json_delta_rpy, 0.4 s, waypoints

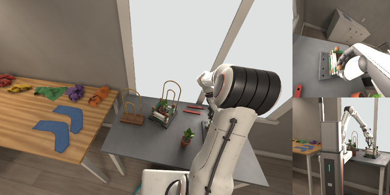R 496 -269 144, 0 -1 -100, -69 -72 1, 16, tips 20 49 176, 34 85 177, 8 88 177, -14 58 84, -30 58 76. Base. Camera 23 160 791, 71 3 -70, 4 -100 0

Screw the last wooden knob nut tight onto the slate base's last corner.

{"arm": {"position": {"x": 0.3, "y": -5.4, "z": 1.1}, "rotation": {"roll": 0.0, "pitch": 0.1, "yaw": -42.3}, "grip": 0.01, "thumb": {"thumb_x": 3.4, "thumb_y": 20.6, "thumb_z": -6.9}, "index": {"index_x": -1.2, "index_y": -8.8, "index_z": -3.0}, "middle": {"middle_x": -0.1, "middle_y": -8.2, "middle_z": -3.3}, "ring": {"ring_x": 0.0, "ring_y": 0.9, "ring_z": -3.4}, "little": {"little_x": 0.1, "little_y": 0.9, "little_z": -2.5}}, "base": {"forward": 0.1, "left": 0.0, "turn_left": 0.0}}
